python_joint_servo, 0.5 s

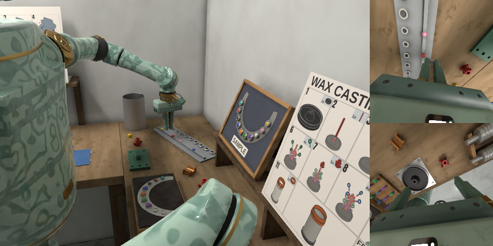R joints 61 59 -58 103 112 -116 81, 456 -341 962, 0 0 -100, -8 -100 0, 110. L joints 41 85 -59 92 107 -79 -32, 366 548 891, 0 0 -100, -88 -47 0, 11. Torso joints 367. Base. Camera 417 -593 1394, 2 92 -39, 100 -1 1
right.servo_j([1.058, 1.034, -1.014, 1.798, 1.960, -2.029, 1.419])
right.gripper.move(0.110)
left.servo_j([0.724, 1.479, -1.025, 1.599, 1.872, -1.386, -0.567])
left.gripper.move(0.011)
torso.move(0.367)
base.move(0.000, 0.000, 0.000)

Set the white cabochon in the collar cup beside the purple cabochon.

left.servo_j([0.738, 1.403, -1.029, 1.944, 1.736, -1.505, -0.098])
left.gripper.move(0.009)
